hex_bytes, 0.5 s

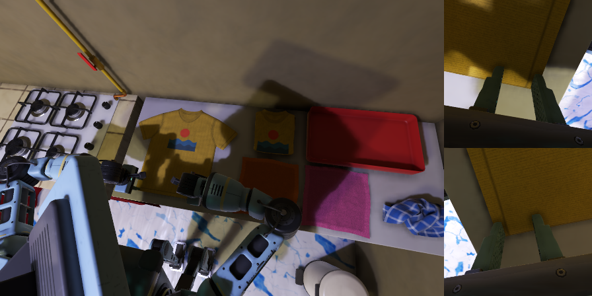R -182 874 126, 0 100 0, 17 0 99, 36. L -475 875 176, 0 100 0, -16 0 -99, 36. Base. Camera 898, -10 93 35, 99 11 0

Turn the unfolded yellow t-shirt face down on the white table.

8017FE852800800800ACB8007FE853800800800ABB800800800
